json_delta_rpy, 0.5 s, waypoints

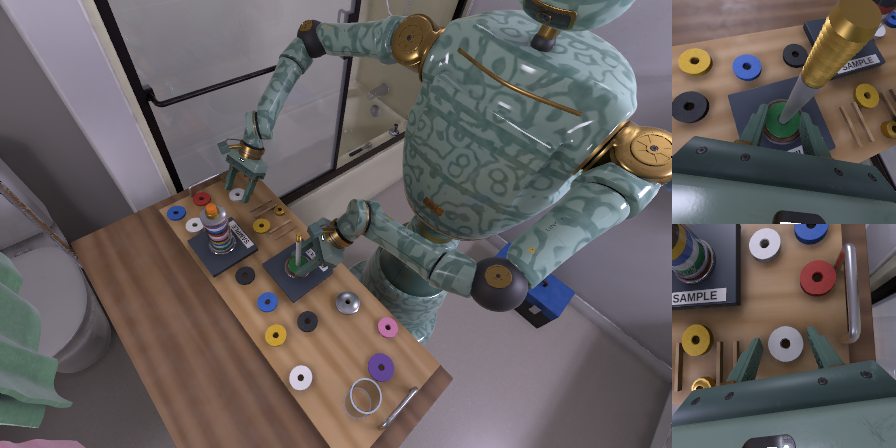R 470 -434 869, 52 10 -85, 17 -99 -1, 62. L 482 -127 895, 59 -32 -74, -50 -87 -3, 43. Base. Camera 734 177 1597, -46 -38 -80, -74 67 11

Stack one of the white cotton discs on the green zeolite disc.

{"right": {"position": {"x": 0.0, "y": 0.4, "z": 1.9}, "grip": 0.35}, "left": {"position": {"x": -0.5, "y": 1.4, "z": 0.1}, "rotation": {"roll": 0.2, "pitch": 0.6, "yaw": 0.7}, "grip": 0.57}, "base": {"forward": 0.1, "left": -0.1, "turn_left": 0.0}}
